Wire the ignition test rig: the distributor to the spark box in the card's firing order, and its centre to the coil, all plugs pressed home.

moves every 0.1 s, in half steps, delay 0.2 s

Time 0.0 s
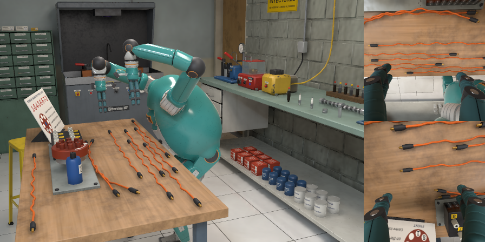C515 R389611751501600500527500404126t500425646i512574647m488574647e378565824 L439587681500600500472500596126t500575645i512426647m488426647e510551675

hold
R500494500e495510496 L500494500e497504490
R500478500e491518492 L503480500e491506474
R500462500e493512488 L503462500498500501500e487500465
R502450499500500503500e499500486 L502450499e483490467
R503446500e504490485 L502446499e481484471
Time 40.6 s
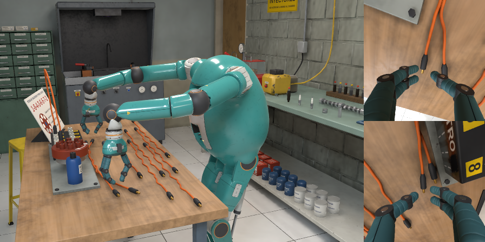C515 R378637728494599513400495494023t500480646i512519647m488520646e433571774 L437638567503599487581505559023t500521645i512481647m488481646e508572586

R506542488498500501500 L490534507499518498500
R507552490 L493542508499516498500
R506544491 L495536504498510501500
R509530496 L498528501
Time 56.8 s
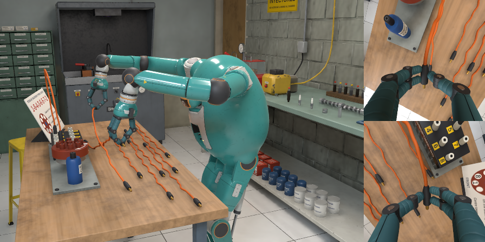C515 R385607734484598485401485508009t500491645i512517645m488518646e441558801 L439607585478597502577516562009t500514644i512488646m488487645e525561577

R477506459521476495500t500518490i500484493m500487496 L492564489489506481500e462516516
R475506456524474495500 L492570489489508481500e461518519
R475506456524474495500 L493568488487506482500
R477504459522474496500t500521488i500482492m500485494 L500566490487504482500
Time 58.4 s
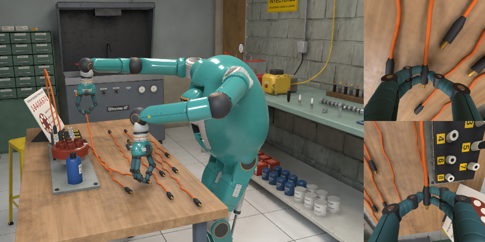C515 R376609718492599511404495471009t500491644i512517645m488518646e432557766 L459646587506599488568505573009t500514645i512488646m488487645e527573577

L500502500
hold
hold
Lt500482492i500518491m500515493
Lt500494498i500506498m500505498
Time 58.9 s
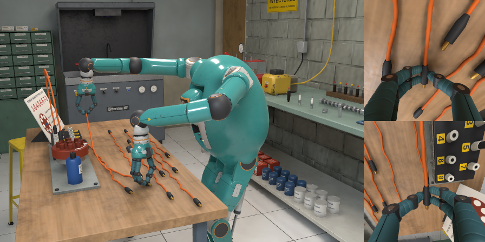C515 R376609718492599511404495471009t500491644i512517645m488518646e432557766 L459648587506599488569505573009t500514645i512488646m488487645e527574577

Lt500501500i500499500m500499500
Lt500502499i500498500m500498500
Lt500502499i500497500m500497500
Lt500503500i500496500m500496500
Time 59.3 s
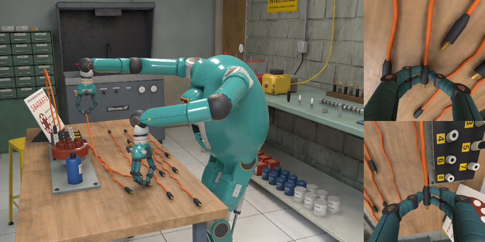C515 R376609718492599511404495471009t500491644i512517645m488518646e432557766 L459648587506599488569505573013t500516645i512486646m488486646e527574577

Lt500504500i500495500m500495500
Lt500504501m500496501
Li500497501m500497501
hold
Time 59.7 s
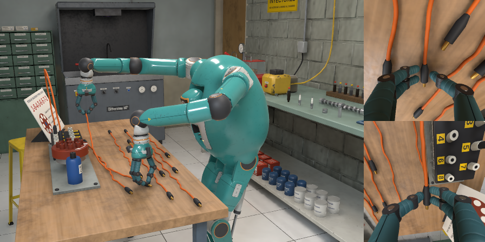C515 R376609718492599511404495471009t500491644i512517645m488518646e432557766 L459648587506599488569505573021t500520645i512482646m488482646e527574577

L500498500
L500488500m500499500
L500474500
L493460498
L485454494500502500500
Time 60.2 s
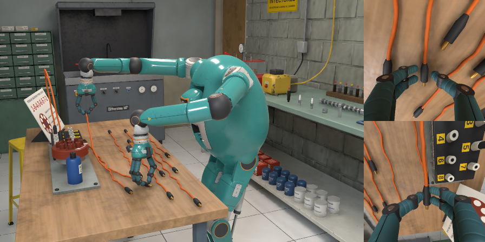C515 R376609718492599511404495471009t500491644i512517645m488518646e432557766 L459647587506599488569505573025t500522645i512479647m488480647e527574577

L465466479500506500500
L443478467500508500500
L442490468500508500500
L454494474498508501500
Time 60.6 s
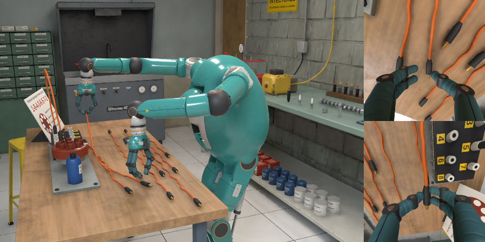C515 R376609718492599511404495471009t500491644i512517645m488518646e432557766 L455638585506599488570505571025t500522645i512479647m488479647e525571577

L476498488
hold
L500500500
hold
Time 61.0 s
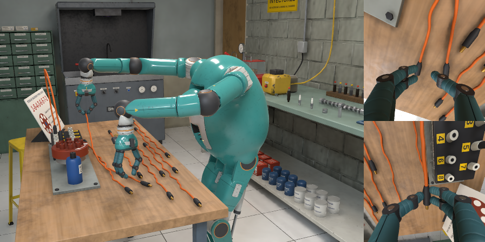C515 R376609718492599511404495471009t500491644i512517645m488518646e432557766 L446637580505599487573505568025t500522645i512479647m488479647e517572581

hold
hold
hold
hold
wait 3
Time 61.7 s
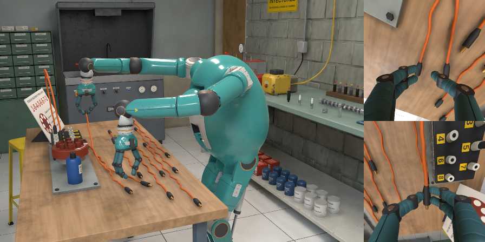C515 R376609718492599511404495471009t500491644i512517645m488518646e432557766 L446637580505599487573505568025t500522645i512479647m488479647e517572581

hold
hold
hold
hold
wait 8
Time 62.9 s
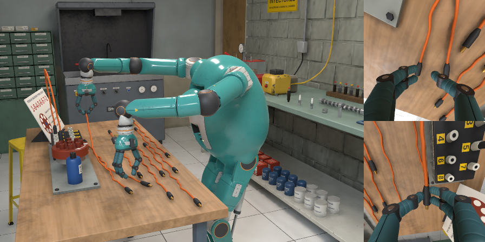C515 R376609718492599511404495471009t500491644i512517645m488518646e432557766 L446637579505599487573505568025t500522645i512479647m488479647e517572581

hold
hold
hold
hold
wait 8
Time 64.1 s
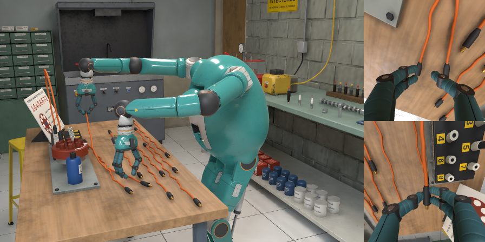C515 R376609718492599511404495471009t500491644i512517645m488518646e432557766 L446637580505599487573505568025t500522645i512479647m488479647e517572581

hold
hold
hold
hold
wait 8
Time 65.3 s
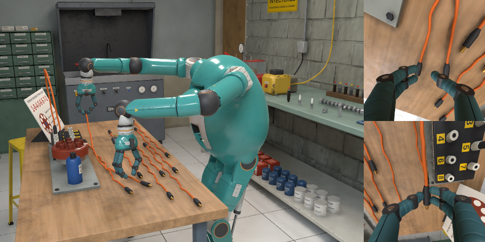C515 R376609718492599511404495471009t500491644i512517645m488518646e432557766 L446637580505599487573505568025t500522645i512479647m488479647e517572581

hold
hold
hold
hold
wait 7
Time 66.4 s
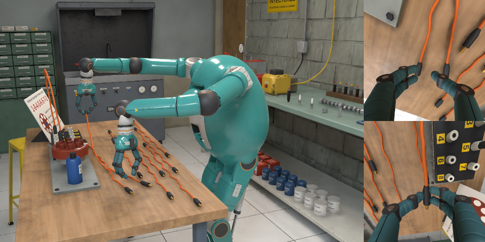C515 R376609718492599511404495471009t500491644i512517645m488518646e432557766 L446637580505599487573505568025t500522645i512479647m488479647e517572581

hold
hold
hold
hold
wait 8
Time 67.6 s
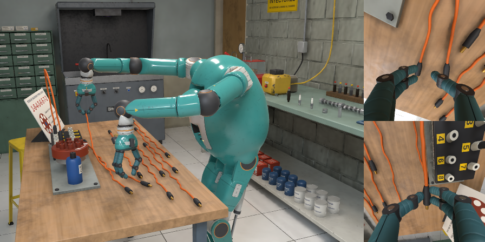C515 R376609718492599511404495471009t500491644i512517645m488518646e432557766 L446637580505599487573505568025t500522645i512479647m488479647e517572581

hold
hold
hold
hold
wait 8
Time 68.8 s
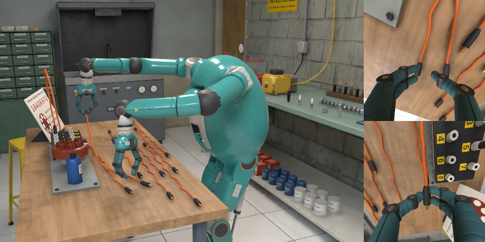C515 R376609718492599511404495471009t500491644i512517645m488518646e432557766 L446637580505599487573505568025t500522645i512479647m488479647e517572581

hold
hold
hold
hold
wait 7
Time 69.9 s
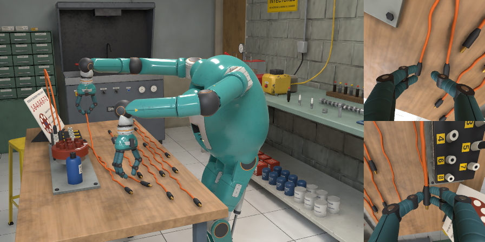C515 R376609718492599511404495471009t500491644i512518645m488518646e432557766 L446637580505599487573505568025t500522645i512479647m488479647e517572581

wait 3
L500500497
L501500492500504500500
L503500483500510500500
L506500471500518500500
L507500462500522500500
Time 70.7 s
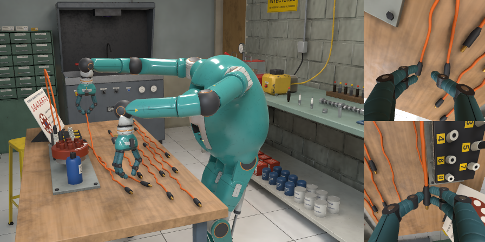C515 R376609718492599511404495471009t500491644i512518645m488518646e432557766 L446637579505599487574505567025t500522645i512479647m488479647e517572581

L505500466500518500500
L503500478500514500500
L502500489
hold
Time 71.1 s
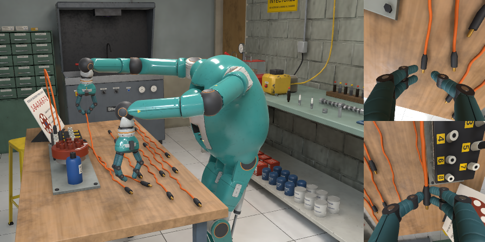C515 R376609718492599511404495471009t500491644i512518645m488518646e432557766 L447637572503599487583505556025t500522645i512479647m488479647e519571579

hold
hold
hold
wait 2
L496522511498500501500
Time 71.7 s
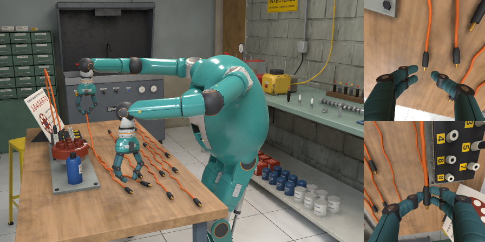C515 R376609718492599511404495471009t500491644i512518645m488518646e432557766 L447637570503599486584505553025t500522645i512479647m488479647e520571579

L491542519e488514507
L492552516
L493546508
L500536503
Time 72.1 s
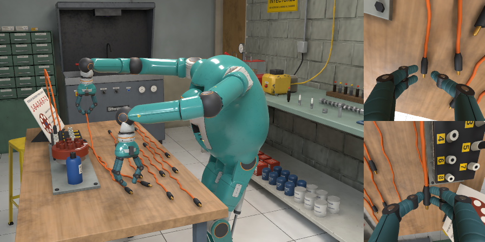C515 R376609718492599511404495471009t500491644i512518645m488518646e432557766 L446643573503599486584506553025t500522645i512479647m488479647e519573580

L500520500
L500510500
hold
hold
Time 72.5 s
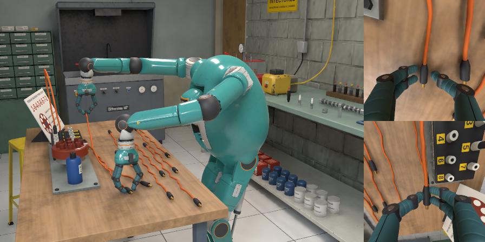C515 R376609718492599511404495471009t500491644i512518645m488518646e432557766 L445649573502599486584506553025t500522645i512479647m488479647e517576581

hold
Lt500501501
hold
Lt500502501
Lt500496501i500506500m500505500
hold
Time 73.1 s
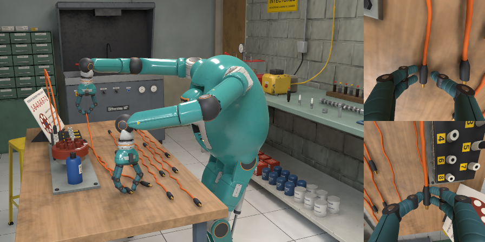C515 R376609718492599511404495471009t500491644i512518645m488518646e432558766 L446649574503599486584505553025t500521645i512479647m488479647e517576581

Lt500495500i500506500m500505500
Lt500494500i500506500m500505500
Lt500494500i500506500m500505500
Lt500494500i500501500m500505500
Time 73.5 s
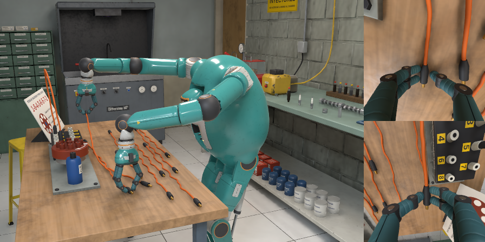C515 R376609718492599511404495471009t500491644i512518645m488518646e432558766 L446649574503599486584505553017t500519646i512485647m488484647e517576581

Lt500494498i500505498m500504499
Lt500483492i500514494m500512495
Lt500474486i500522490m500519491
Lt500472484i500524488m500522489
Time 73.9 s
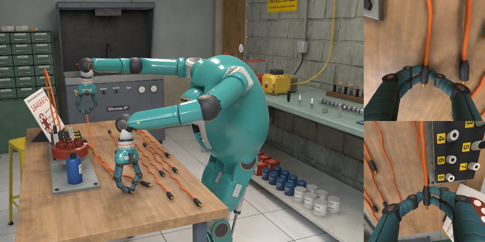C515 R376609718492599511404495471009t500491644i512518645m488518646e432558766 L446649574503599486584505553012t500516646i512487647m488487647e517576581

L500492500i500524488m500522489
L500464500
L500438500t500475487i500522489m500520490
L503430500t500481491i500518492m500515493
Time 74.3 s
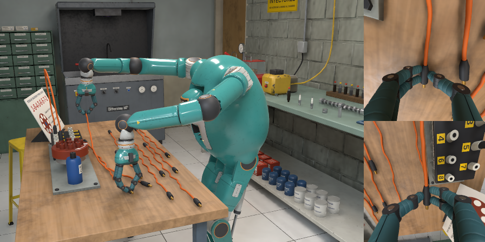C515 R376609718492599511404496471009t500491644i512518645m488518646e432558766 L446648574503599486584505553009t500514645i512488647m488488646e517576581

L503448500
L500476500
hold
hold
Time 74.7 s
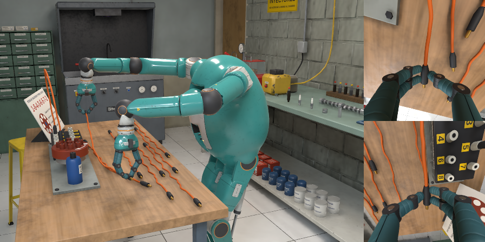C515 R376609718492599511404495471009t500491644i512518645m488518646e432557766 L446635574502599486584506553010t500515645i512488647m488488646e519570580

hold
L509492498498500501500
L519480496
L533462491496500505500
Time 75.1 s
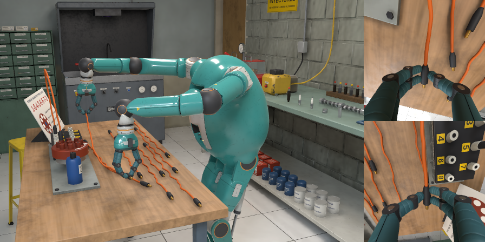C515 R376609718492599511404495471009t500491644i512518645m488518646e432557766 L446635574502599486584506553010t500515645i512488647m488488646e519570580

L543450488496498508500
L552444486496498508500e565456477
L555440487496500508500
L558442484494500509500t500479490i500519491m500517492
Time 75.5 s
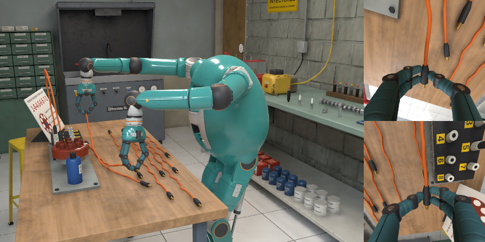C515 R376609718492599511404495471009t500491644i512518645m488518646e432557766 L453626572498598483584511554010t500515645i512488647m488488646e527565576

L564452482493498508500t500480491i500518492m500516493
L575460480495498506500t500481491
L579466479496500508500
L583472478496500508500
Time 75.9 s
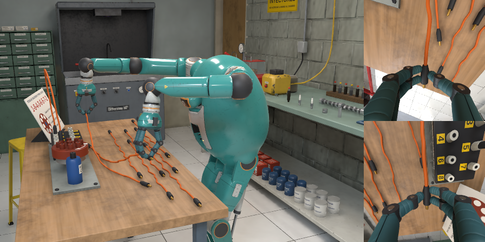C515 R376609718492599511404495471009t500491644i512518645m488518646e432557766 L467614568491597478582520553010t500515645i512488647m488488646e544556572

L585472477494500509500
L587472476494498509500
L585474477496498508500
L584474475496500508500
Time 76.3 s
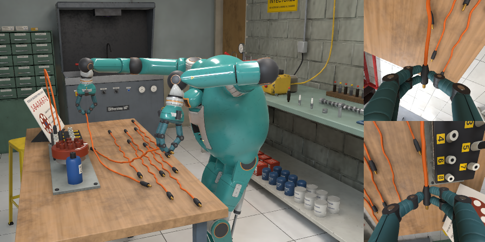C515 R376609718492599511404495471009t500491644i512518645m488518646e432557766 L485607563485595473580528552010t500515645i512488647m488488646e566544574

Ri500486495 L584472475496500508500e585440561
L582472477494498509500
L575476480496498508500
L558480484496500505500
